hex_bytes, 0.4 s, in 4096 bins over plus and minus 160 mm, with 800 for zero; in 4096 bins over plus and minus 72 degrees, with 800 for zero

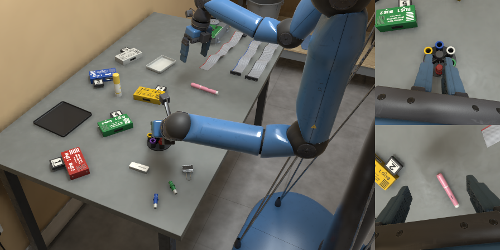R 29 739 1306, -16 99 2, 77 11 63, 94. L -80 789 915, -28 67 69, 96 17 23, 20. Base. Camera 873, 0 64 77, 100 -1 0

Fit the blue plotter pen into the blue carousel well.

8008008008008008000007477A272C7AA662B3EC28800800800
